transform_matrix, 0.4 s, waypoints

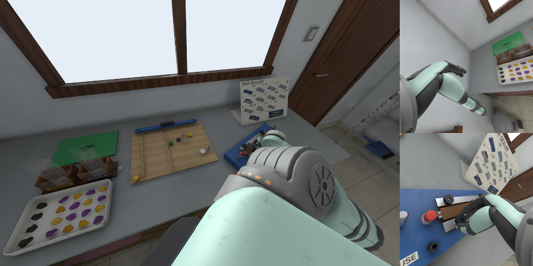R 82 -599 893, 0 0 -100, 34 -94 0, 20, tips 13 22 105, 20 55 105, 5 54 105. L 385 328 1344, 0 0 -100, -100 0 0, 81, tips 13 10 103, 18 -89 104, 3 -90 105. Base. Head -52 44. Camera 68 -65 1450, 41 -57 -72, -79 -62 4
right matrix: 0.940 0.342 0.001 0.082 0.342 -0.940 0.003 -0.599 0.002 -0.003 -1.000 0.893; gripper: 0.020; thumb: 0.013 0.022 0.105; index: 0.020 0.055 0.105; middle: 0.005 0.054 0.105
left matrix: -0.001 -1.000 0.002 0.385 -1.000 0.001 -0.001 0.328 0.001 -0.002 -1.000 1.344; gripper: 0.081; thumb: 0.013 0.010 0.103; index: 0.018 -0.089 0.104; middle: 0.003 -0.090 0.105
base: 0.000 0.000 0.000
head: -0.906 0.767

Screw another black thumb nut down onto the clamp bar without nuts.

right matrix: 0.945 0.326 -0.011 0.080 0.326 -0.945 -0.006 -0.600 -0.013 0.002 -1.000 0.880; gripper: 0.005; thumb: 0.013 0.027 0.104; index: 0.020 0.053 0.105; middle: 0.005 0.052 0.104
left matrix: 0.000 -1.000 0.002 0.385 -1.000 0.000 -0.001 0.328 0.001 -0.002 -1.000 1.344
